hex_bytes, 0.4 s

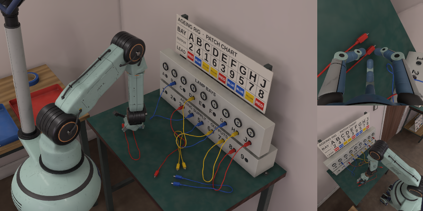R -136 1301 1475, -14 77 63, 76 -33 56, 25, tips 0 -21 146, 18 10 146, -18 10 146. Base. Camera 2090, 0 63 78, 100 0 0

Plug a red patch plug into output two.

8037FE911800800800D2B800800800800800800800800800800800800
